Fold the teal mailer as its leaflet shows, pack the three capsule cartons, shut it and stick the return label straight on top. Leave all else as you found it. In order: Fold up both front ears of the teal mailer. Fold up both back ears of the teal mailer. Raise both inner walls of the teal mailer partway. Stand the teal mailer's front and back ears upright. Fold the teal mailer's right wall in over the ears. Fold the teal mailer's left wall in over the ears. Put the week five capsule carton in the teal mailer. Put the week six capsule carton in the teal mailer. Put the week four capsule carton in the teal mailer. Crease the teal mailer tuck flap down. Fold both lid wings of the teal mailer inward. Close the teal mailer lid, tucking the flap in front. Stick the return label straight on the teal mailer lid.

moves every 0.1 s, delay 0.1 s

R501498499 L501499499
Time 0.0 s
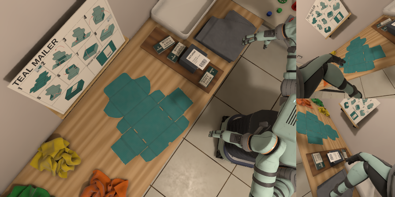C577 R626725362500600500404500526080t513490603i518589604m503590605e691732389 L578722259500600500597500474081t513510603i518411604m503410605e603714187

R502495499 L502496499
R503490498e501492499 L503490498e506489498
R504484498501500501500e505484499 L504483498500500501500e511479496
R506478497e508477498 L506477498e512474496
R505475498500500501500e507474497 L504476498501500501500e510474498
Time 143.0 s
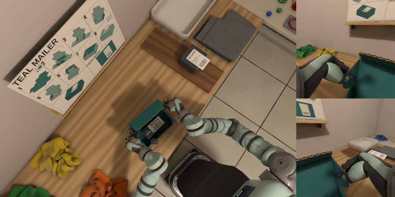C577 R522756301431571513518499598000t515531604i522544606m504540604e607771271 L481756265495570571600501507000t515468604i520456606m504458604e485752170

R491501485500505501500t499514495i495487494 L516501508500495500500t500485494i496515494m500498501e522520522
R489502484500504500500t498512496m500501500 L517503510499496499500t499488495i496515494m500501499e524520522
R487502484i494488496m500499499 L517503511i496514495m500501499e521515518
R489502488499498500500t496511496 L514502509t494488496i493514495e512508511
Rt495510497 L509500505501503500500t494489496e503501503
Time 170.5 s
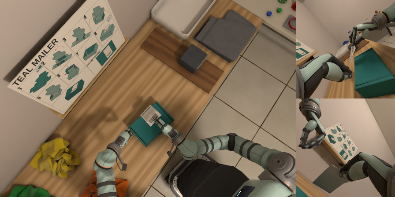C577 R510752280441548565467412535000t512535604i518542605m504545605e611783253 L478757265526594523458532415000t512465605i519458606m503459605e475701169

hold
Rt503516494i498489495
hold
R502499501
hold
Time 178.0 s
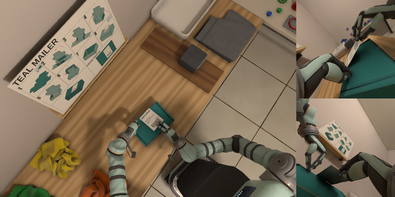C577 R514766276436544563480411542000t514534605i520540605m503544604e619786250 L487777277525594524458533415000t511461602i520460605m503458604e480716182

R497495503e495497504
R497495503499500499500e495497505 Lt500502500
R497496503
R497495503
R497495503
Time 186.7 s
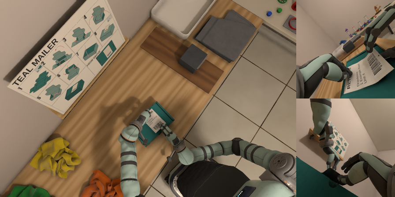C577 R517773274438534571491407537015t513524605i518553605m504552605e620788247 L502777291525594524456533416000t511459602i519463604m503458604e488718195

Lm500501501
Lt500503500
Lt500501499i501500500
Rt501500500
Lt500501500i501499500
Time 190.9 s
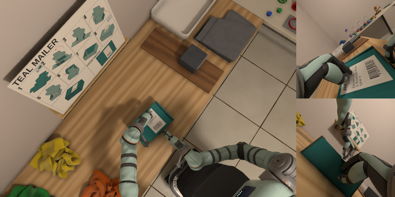C577 R524787265453570553454429553014t513526605i518553605m503554606e627791241 L504777288525594523456532416000t511462601i519460605m502457606e485716192

L520504479
L520504479
L519504480
L519504480
L518504481
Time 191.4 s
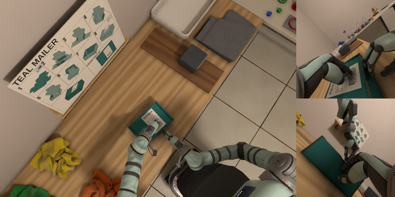C577 R523787265453571553454429553014t513526605i518553605m503553605e627791241 L513777277525594524456533416000t511462601i519460605m503457605e480711184

L512503488
L506503495
hold
L502503499
R501497499t500497500i500503500m500502500 L502501499i501500500
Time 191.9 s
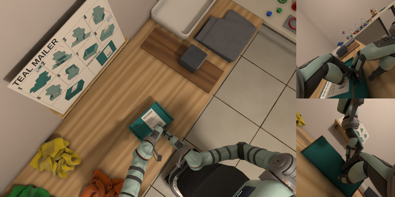C577 R523787265453571553454429553014t513526605i518553605m503553605e627791241 L517778272525594523456532416000t511462601i519460605m503457605e479709181

R504486496t500492500i500508500m500508500e498500501 L501492499t500507502i501495502m500496501
R507473495t500487500i500514500m500513500e497500500 L499482497t500520503i502483503m499485502
R509466504t500488500i500512500m500512500e496499503 L490476491t500527502i500475502m499476502
R510464515m500508500e495496512 L479474485t500522501i499479500m500483500
R509466529e496491530 L472477480i498486498m501488498
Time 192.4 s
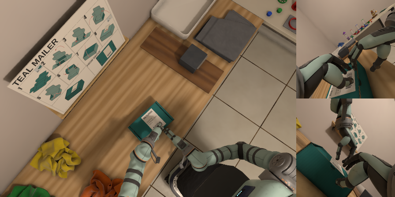C577 R526775266453571553454429553039t512514605i518566605m503565605e626791241 L514770269525594523456532416028t511482604i521442608m502440607e478704179

R508468539e497488534 L469479478t501505500
R508469543e497490526 L468480479i499497499
R508469543e497490524 L468480478
R508470542e497487528 L469480477i499500500
R508471539 L471481479t501499500
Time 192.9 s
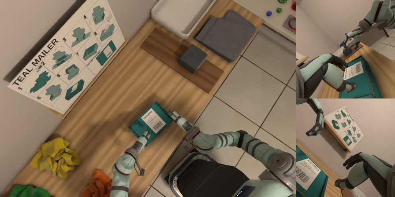C577 R531758288453571553453429553043t512512605i518567605m503568605e625785256 L496759258525594523456532416045t512490604i519432606m503433605e474698163

R506482524 L483488487
R503494507
hold
R501499499 L501499500
hold
hold
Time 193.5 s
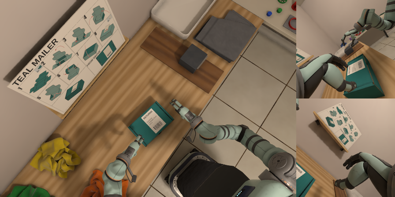C577 R533752297453571553454429553043t512512605i518567605m503568605e624782263 L489755253525594523456532416044t512489604i518432606m503433605e474696157

L502499500
R502499499
L501499500
hold
hold
hold
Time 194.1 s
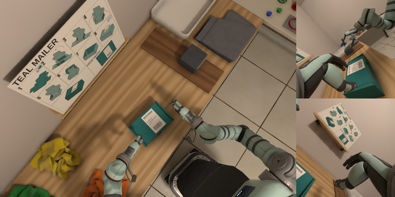C577 R533752297453571553454429553043t512512605i518567605m503568605e625782263 L489755253525594522456532416044t512489604i518432606m503433605e474696157

hold
hold
hold
hold
hold
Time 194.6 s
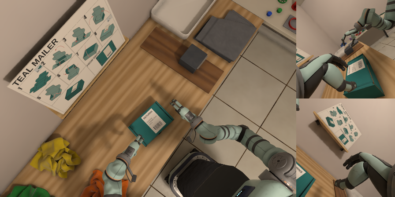C577 R533752297453571553454429553043t512512605i518567605m503568605e625782263 L489755253525594522456532416044t512489604i518432606m503433605e474696157

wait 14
R501498500
done
